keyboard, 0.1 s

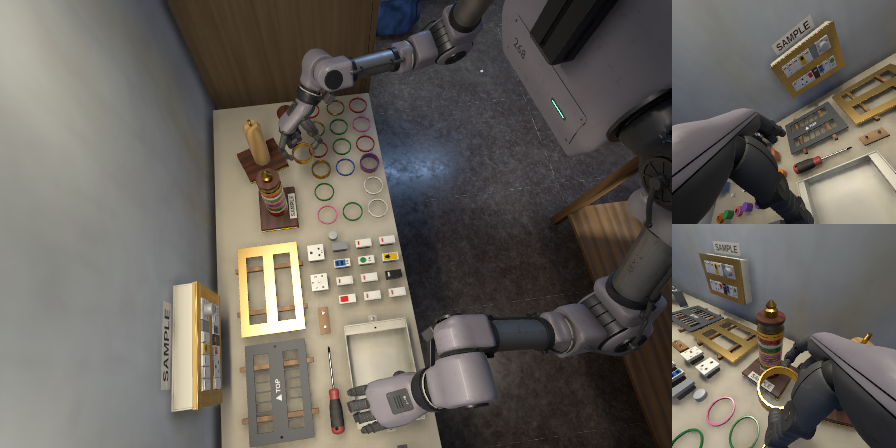R -93 901 555, 21 87 -44, -93 4 -38, 35, tips 15 13 114, 24 81 117, 5 45 63, -12 43 56, -28 40 51. L 86 804 -31, 0 100 0, 95 0 30, 96, tips 15 12 123, 26 -105 124, 5 -106 125, -16 -106 122, -40 -102 103. Base. Camera 1062, 0 93 36, 100 0 0

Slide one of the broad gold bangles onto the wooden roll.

R> a16 r13 w5 e4 x15
